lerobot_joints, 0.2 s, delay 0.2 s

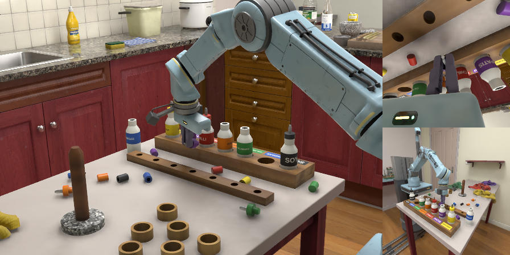R joints 9 54 -9 68 -12 58 71, 711 -171 74, 12 -12 -99, 97 -21 14, 6. Torso joints 527. Camera -103 737 506, 63 -71 -31, -76 -65 -3
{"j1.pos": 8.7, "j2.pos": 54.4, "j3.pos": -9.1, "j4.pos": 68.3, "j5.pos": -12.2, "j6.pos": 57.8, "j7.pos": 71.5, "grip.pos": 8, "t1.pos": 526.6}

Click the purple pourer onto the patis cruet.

{"j1.pos": 19.1, "j2.pos": 52.9, "j3.pos": 0.3, "j4.pos": 66.2, "j5.pos": -1.5, "j6.pos": 57.8, "j7.pos": 65.8, "grip.pos": 0, "t1.pos": 526.6}
